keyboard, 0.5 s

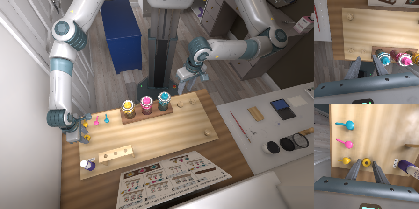R -349 787 230, 1 100 0, 28 0 -96, 47. L 177 607 437, 0 100 0, -89 0 -47, 47. Base. Camera 1656, 5 87 49, 100 -5 0

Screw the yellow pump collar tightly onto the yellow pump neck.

R> f4 s1
